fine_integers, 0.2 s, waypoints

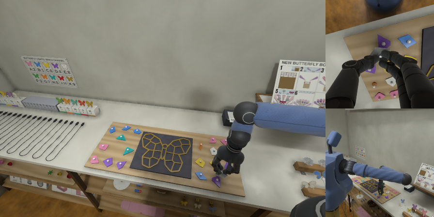R 420 -435 77, 0 0 -100, 70 71 0, 0, tips 0 -13 177, 15 13 178, -15 8 178. Head -17 38. Camera 136 -34 785, 75 -23 -62, -29 -96 0
42029,-43535,7734,11959,29004,-42,43,0,-1271,17689,1517,1252,17842,-1517,792,17754,-2976,6684

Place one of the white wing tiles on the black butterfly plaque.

43561,-41931,7734,9546,29900,-10,0,0,-943,17573,1517,787,17727,-1517,780,17757,-2849,6684
